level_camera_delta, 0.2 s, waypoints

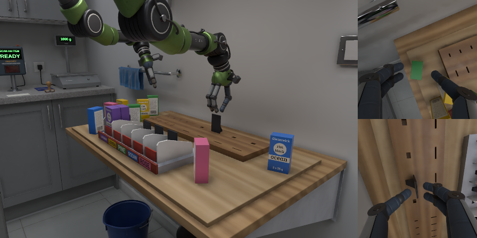R 151 207 968, -11 99 -9, -77 -14 -62, 24, tips 0 -21 145, 12 20 147, -12 20 146. L -130 155 1337, 24 95 17, 22 12 -97, 56, tips 0 37 145, 12 -36 147, -12 -36 147. Base. Camera 338, 0 25 97, 100 0 0

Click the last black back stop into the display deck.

R496499505500501499499t500501499i500500500m500500500 L496502505500500499500t500500500i500500500m500500500 B500501500
